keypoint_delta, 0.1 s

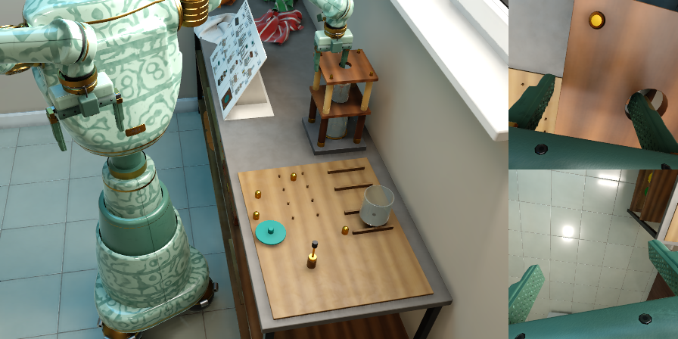R -306 736 839, 0 100 -1, 85 0 53, 110. L 275 1004 1504, 0 100 -1, 99 0 17, 78. Base. Camera 1314, 2 70 71, 100 -3 0

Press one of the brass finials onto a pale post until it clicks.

R500500500 L500500500500501500500500500 B500500500
